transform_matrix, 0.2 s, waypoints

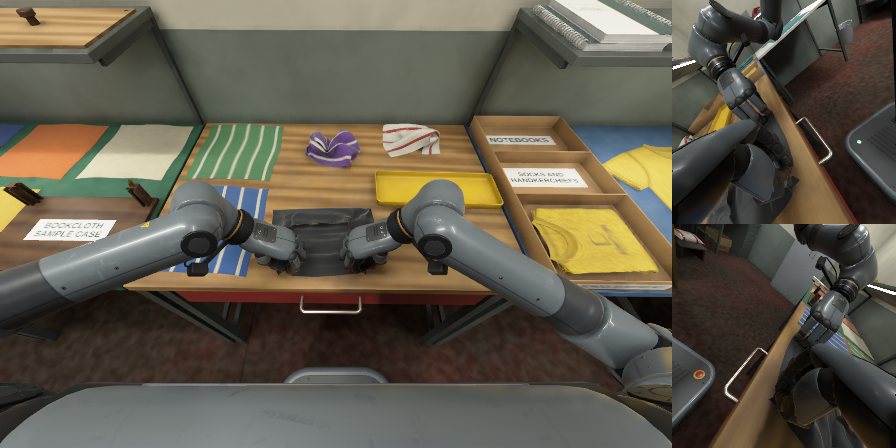R 366 -58 795, 1 1 -100, 4 100 1, 0, tips 18 44 119, 25 60 123, 6 61 123, -14 61 121. L 364 113 795, 1 0 -100, -3 100 -1, 0, tips 18 -45 118, 25 -60 123, 6 -62 123, -14 -62 121. Base. Head 0 55. Camera 122 0 1305, 57 0 -82, 0 -100 0
right matrix: -0.999 0.036 0.007 0.366 0.036 0.999 0.012 -0.058 -0.007 0.012 -1.000 0.795; gripper: 0.000; thumb: 0.018 0.044 0.119; index: 0.025 0.060 0.123; middle: 0.006 0.061 0.123; ring: -0.014 0.061 0.121
left matrix: -0.999 -0.032 0.015 0.364 -0.032 0.999 -0.005 0.113 -0.014 -0.005 -1.000 0.795; gripper: 0.000; thumb: 0.018 -0.045 0.118; index: 0.025 -0.060 0.123; middle: 0.006 -0.062 0.123; ring: -0.014 -0.062 0.121
base: 0.000 0.000 0.000
head: -0.001 0.959

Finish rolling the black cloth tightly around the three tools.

right matrix: -0.999 0.038 0.008 0.367 0.038 0.999 0.010 -0.059 -0.008 0.010 -1.000 0.794; thumb: 0.018 0.047 0.118; index: 0.024 0.054 0.122; middle: 0.006 0.058 0.123; ring: -0.014 0.058 0.121
left matrix: -0.999 -0.033 0.014 0.365 -0.033 0.999 0.001 0.113 -0.014 0.001 -1.000 0.792; thumb: 0.019 -0.048 0.118; index: 0.024 -0.054 0.122; middle: 0.006 -0.058 0.123; ring: -0.014 -0.058 0.121
head: 0.003 0.961
